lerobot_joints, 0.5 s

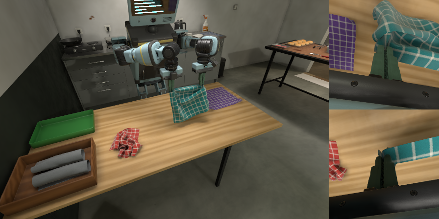R joints 122 6 -83 51 -87 103 -133, 610 -60 253, -5 0 -100, 0 100 0, 2. L joints 119 21 -78 69 -93 101 49, 610 136 249, 5 -1 -100, 1 -100 1, 2. Torso joints 424. Base. Camera 1340 -350 681, -77 26 -59, 35 94 -4
{"right_j1.pos": 122.1, "right_j2.pos": 5.9, "right_j3.pos": -82.8, "right_j4.pos": 51.5, "right_j5.pos": -87.2, "right_j6.pos": 102.7, "right_j7.pos": -133.3, "right_grip.pos": 2, "left_j1.pos": 118.9, "left_j2.pos": 20.6, "left_j3.pos": -78.4, "left_j4.pos": 68.9, "left_j5.pos": -93.0, "left_j6.pos": 101.4, "left_j7.pos": 48.7, "left_grip.pos": 2, "t1.pos": 423.8, "forward.pos": 0.0, "left.pos": 0.0, "turn_left.pos": 0.0}

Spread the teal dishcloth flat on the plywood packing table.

{"right_j1.pos": 117.6, "right_j2.pos": 13.7, "right_j3.pos": -83.0, "right_j4.pos": 71.6, "right_j5.pos": -87.2, "right_j6.pos": 99.7, "right_j7.pos": -121.4, "right_grip.pos": 1, "left_j1.pos": 114.2, "left_j2.pos": 27.1, "left_j3.pos": -78.7, "left_j4.pos": 85.4, "left_j5.pos": -93.4, "left_j6.pos": 99.1, "left_j7.pos": 58.4, "left_grip.pos": 3, "t1.pos": 423.8, "forward.pos": 0.0, "left.pos": 0.0, "turn_left.pos": 0.0}
